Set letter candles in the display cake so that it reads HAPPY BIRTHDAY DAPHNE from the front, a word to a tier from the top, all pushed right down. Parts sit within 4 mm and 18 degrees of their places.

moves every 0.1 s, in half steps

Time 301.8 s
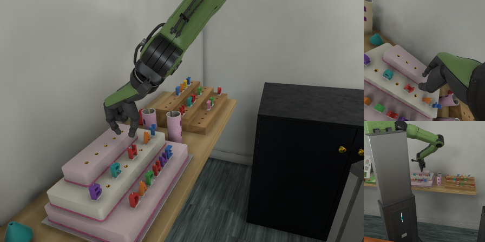C528 R459580391497600507404496529011t515529624i515565626m506544571r490540565e529490421

R450502609516472494500m500500502r500500502
R459512618511474491500m500499503
R473514618504476491500m500500502
R490514605497478490500
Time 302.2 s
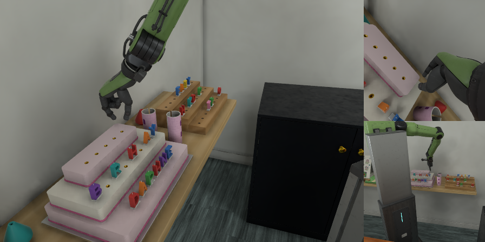C528 R451583417502599513400501510011t515529625i515565626m506544574r490540566e516476422

R506510592491482491500
R518506583489484492500
R529500577489484492500
R540496575486486492500
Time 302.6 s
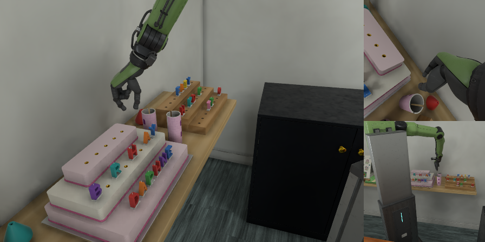C528 R456584435507600505400508496011t515529625i515565626m506544574r490540566e517475422

R553494574485490494500
R574498576485494497500
R590500578486496502500
R604504575489500505500
